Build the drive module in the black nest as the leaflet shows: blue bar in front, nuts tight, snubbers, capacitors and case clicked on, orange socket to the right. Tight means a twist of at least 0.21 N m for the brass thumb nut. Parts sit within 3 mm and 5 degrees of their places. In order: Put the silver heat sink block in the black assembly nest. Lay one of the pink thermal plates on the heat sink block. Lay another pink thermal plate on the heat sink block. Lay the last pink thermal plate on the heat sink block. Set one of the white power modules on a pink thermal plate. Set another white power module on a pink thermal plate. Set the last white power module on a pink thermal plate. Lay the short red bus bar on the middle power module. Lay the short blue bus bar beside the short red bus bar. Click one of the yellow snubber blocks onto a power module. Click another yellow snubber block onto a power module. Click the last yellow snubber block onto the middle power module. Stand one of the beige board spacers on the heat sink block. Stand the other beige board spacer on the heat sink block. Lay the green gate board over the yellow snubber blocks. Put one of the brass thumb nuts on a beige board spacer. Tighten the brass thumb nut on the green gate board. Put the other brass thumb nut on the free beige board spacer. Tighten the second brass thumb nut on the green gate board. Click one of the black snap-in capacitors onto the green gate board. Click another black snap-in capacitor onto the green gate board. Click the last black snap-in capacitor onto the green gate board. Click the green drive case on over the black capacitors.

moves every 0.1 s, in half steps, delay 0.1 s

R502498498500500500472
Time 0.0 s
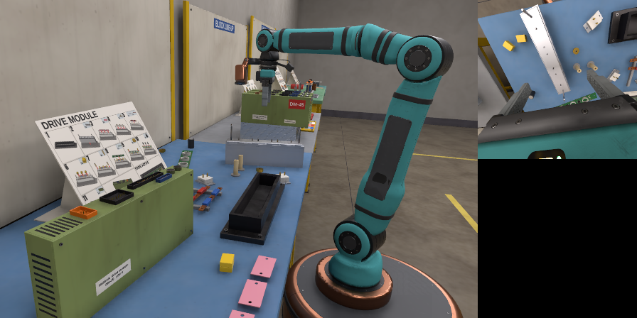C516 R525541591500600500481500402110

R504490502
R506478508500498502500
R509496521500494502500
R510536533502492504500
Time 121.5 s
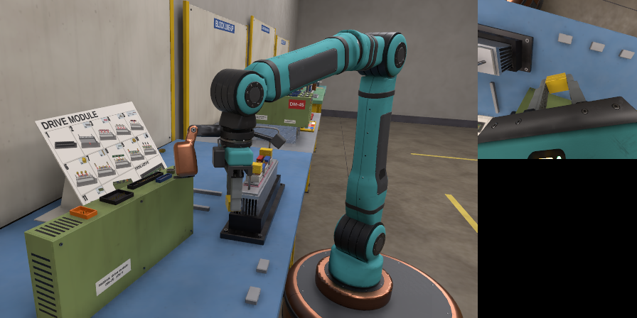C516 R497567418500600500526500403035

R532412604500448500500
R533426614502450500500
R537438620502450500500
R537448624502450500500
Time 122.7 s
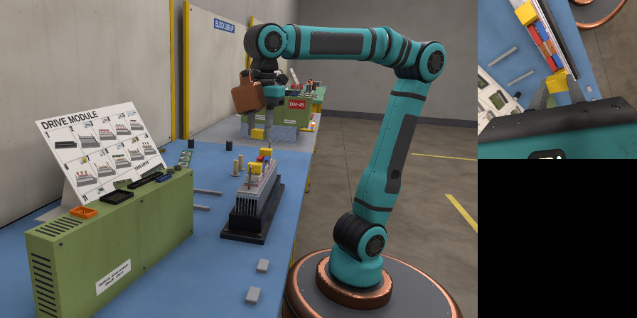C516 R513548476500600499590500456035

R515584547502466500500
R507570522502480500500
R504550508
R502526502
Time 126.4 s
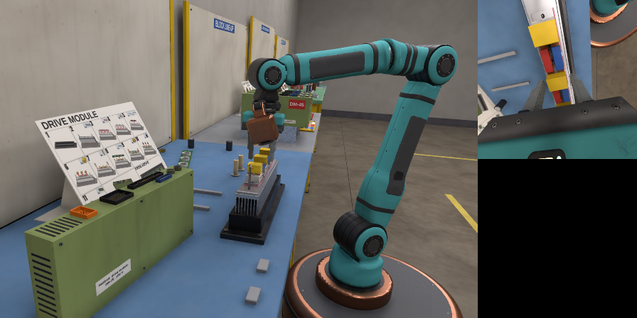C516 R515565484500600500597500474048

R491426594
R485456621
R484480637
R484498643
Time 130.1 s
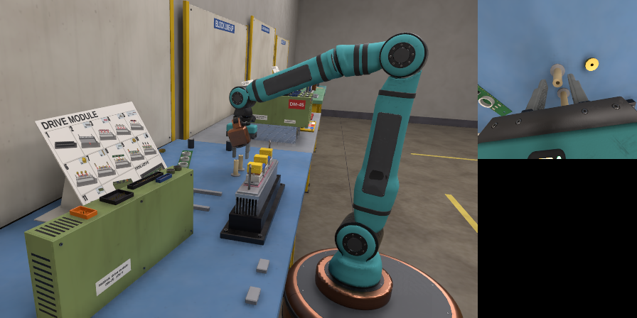C516 R502594574500600500596500473040

hold
R502502498
hold
R502498498500500500460
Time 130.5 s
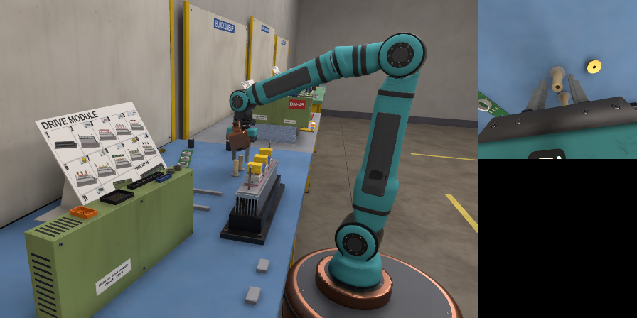C516 R502595575500600500596500473040

hold
hold
hold
hold
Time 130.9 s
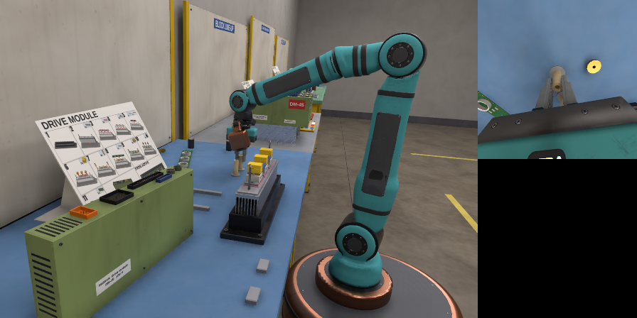C516 R502595575500600500596500473017

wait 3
R500484498
R500466498
R502434496
R507406488
R516392463
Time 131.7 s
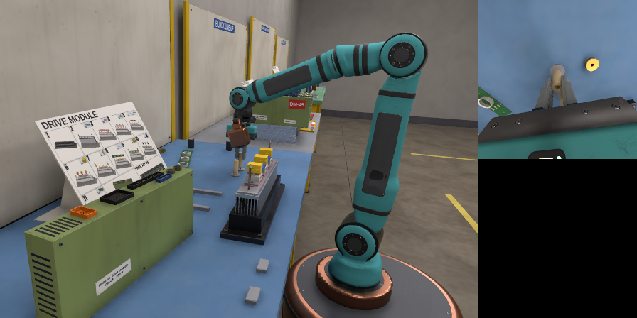C516 R502590574500600500596500473017

R526394433
R536404406
R540410394
R543414388
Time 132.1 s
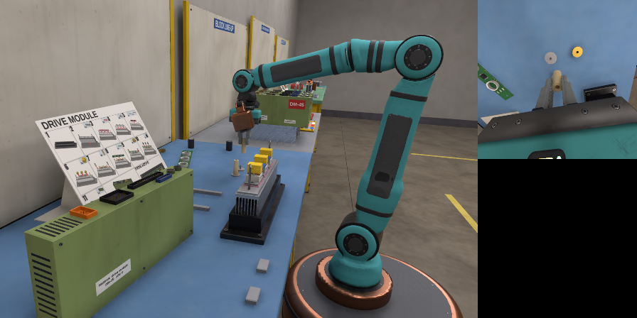C516 R506573564500600500596500473017

R543418386
R543418386
R543418386
R543418386
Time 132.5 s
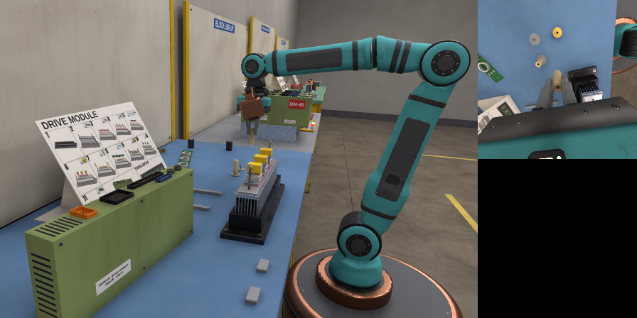C516 R513560546500600501596500473017

R543418386
R543424386
R540438390
R535472408
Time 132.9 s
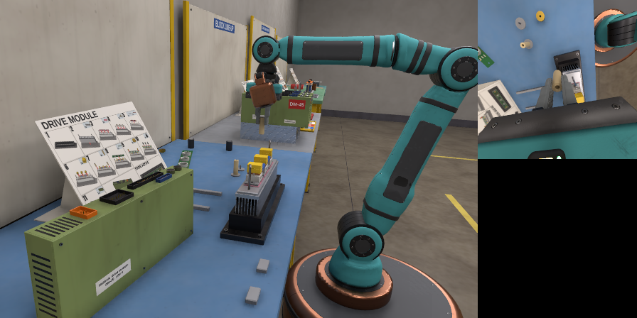C516 R519547528500600501596500473017

R526508431
R516530459
R507532480
R502522492
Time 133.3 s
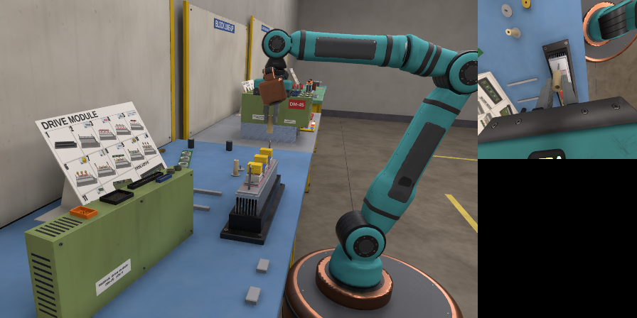C516 R524547517500600500596500473017

hold
hold
hold
hold
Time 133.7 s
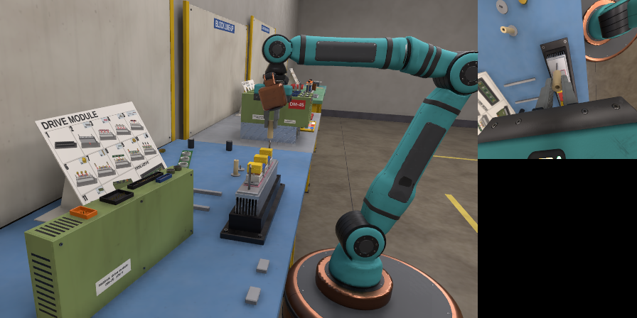C516 R524550517500600500596500473017

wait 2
R502502502
R502508504502500500500
R502512504
R502516502
R502522500
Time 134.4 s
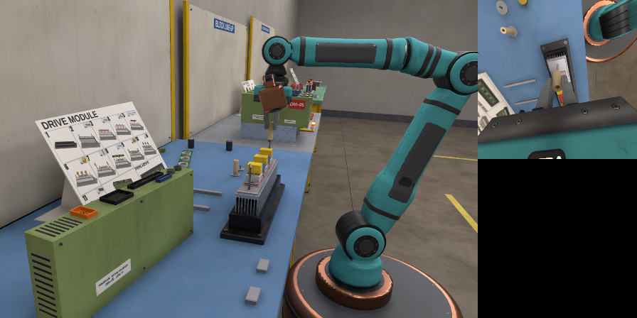C516 R524551517500600501596500473017

R502530500
R502540500
R502548500
R502554500
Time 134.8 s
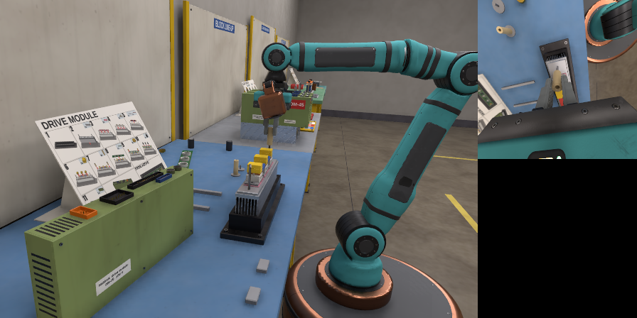C516 R524557517500600500596500473017

R502554500
R502548500
R502538500
R502526500
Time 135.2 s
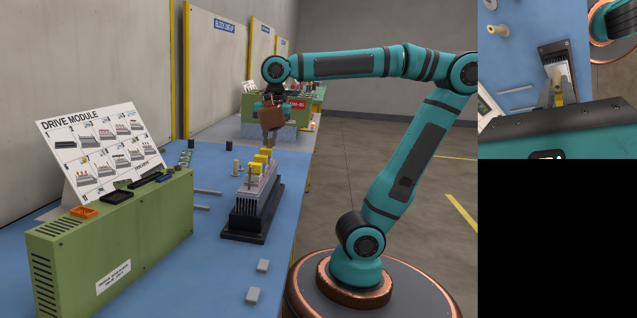C516 R524566517500600501596500473017

R502518500
hold
hold
hold
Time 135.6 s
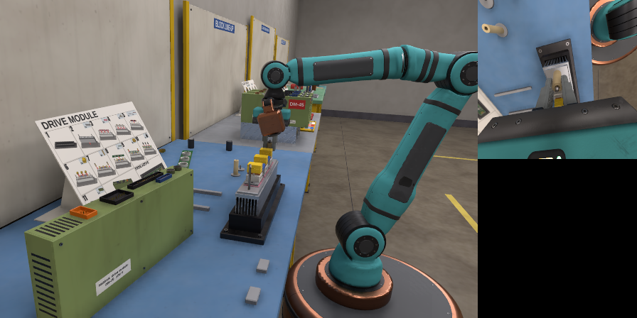C516 R524568517500600501596500473017

R500500500500500500515
R500500500500500500513
hold
hold
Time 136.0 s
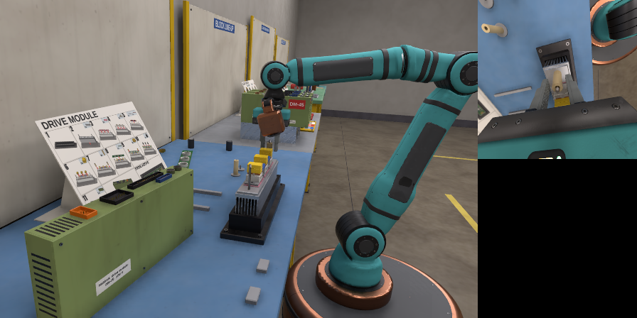C516 R523568517500600501596500473032

R502496500
R502484500
R502464500
R498428506
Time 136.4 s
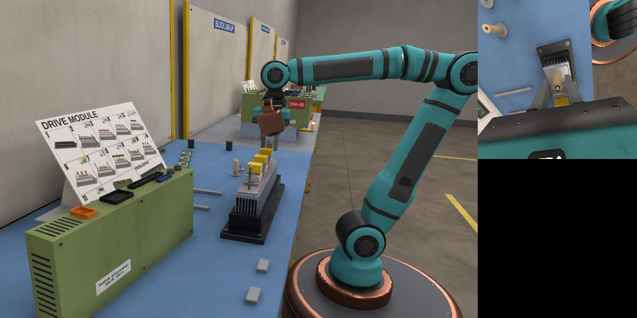C516 R524566517500600501596500473030

R491402518500500500510
R471410546
R451444579
R438498601
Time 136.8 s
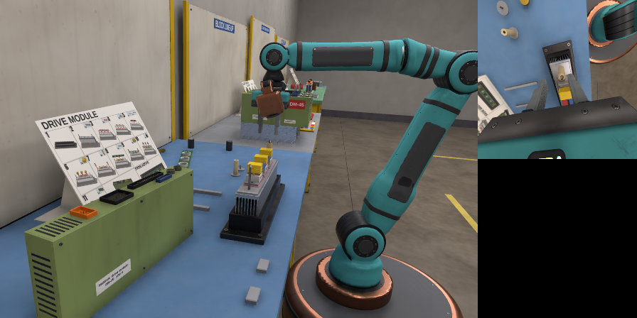C516 R520553523500600500596500473040

R434542610
R434574610
R436588608
R438594605
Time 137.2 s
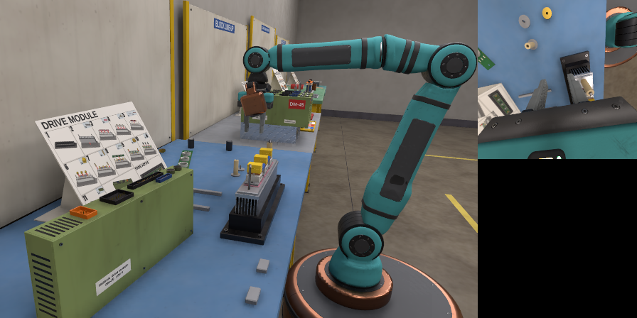C516 R509562540500600500596500473040

R442594599
R451588585
R462578568
R475562545
